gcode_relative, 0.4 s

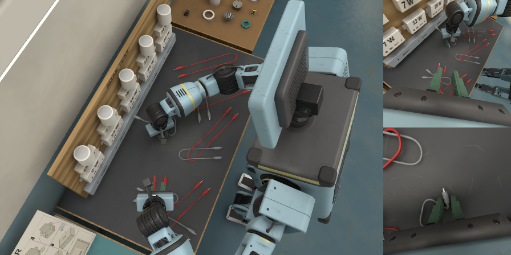R 522 54 16, -7 4 -100, 64 77 -1, 19. L 405 309 291, 27 -57 -77, -91 -41 -1, 24. Base. Camera 219 489 1446, 13 -34 -93, -92 -39 1

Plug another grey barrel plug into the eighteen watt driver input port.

T1 G91 G1 X0.5 Y-0.5 Z2.2 A0.1 B-0.3 C0.0 S0.4
